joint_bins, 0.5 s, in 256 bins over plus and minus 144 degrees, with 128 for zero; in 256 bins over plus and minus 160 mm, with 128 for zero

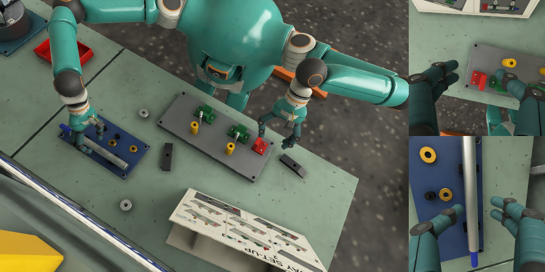R joints 96 83 -65 98 94 -73 47, 581 -295 935, 28 16 -95, 95 -16 26, 42, tips 0 -30 146, 12 29 146, -12 29 146. L joints 114 95 -53 136 -75 94 -20, 391 247 1059, 34 1 -94, -1 -100 -1, 57, tips 0 38 145, 12 -37 147, -12 -37 146. Torso joints 407. Camera 803 106 1766, -43 -7 -90, -36 93 9

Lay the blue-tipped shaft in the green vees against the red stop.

128 128 128 128 128 128 128 86 128 128 128 128 128 128 128 128 128 121 143 127 124 124 126 111 116 128 128 128 128 128 128 128 128 128 128
